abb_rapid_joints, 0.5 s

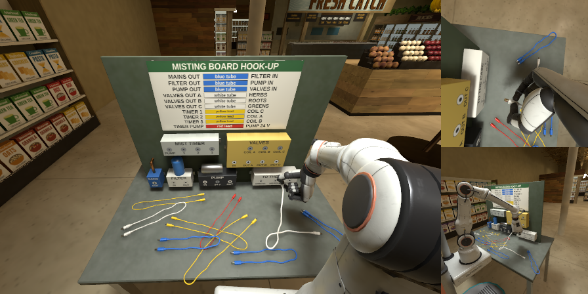R joints 23 4 119 -3 59 69, 548 -106 985, 41 62 -67, -22 -65 -73, 0, tips 24 52 154, 26 80 156, 9 63 89, -14 61 80, -31 60 72. Torso joints 502. Base. Camera 28 160 1584, 81 3 -59, 4 -100 0
MoveAbsJ [23.3,3.7,118.7,-2.9,59.0,69.3], vmax, fine, tool0;
g_MoveTo 0.0;
Set_thumb [24.0,52.0,154.1];
Set_index [25.9,79.6,156.2];
Set_middle [9.3,63.4,89.4];
Set_ring [-14.2,60.8,80.0];
Set_little [-31.5,59.6,72.4];
Set_torso [502.3];
Set_base [0.0,0.0,0.0];

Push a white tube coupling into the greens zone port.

MoveAbsJ [27.4,27.6,113.1,29.1,57.6,28.9], vmax, fine, tool0;
Set_thumb [28.2,74.5,142.0];
Set_index [30.9,58.5,143.1];
Set_middle [9.3,63.5,90.1];
Set_ring [-14.3,61.0,79.7];
Set_little [-30.9,59.7,72.4];
Set_base [-0.1,0.0,0.0];
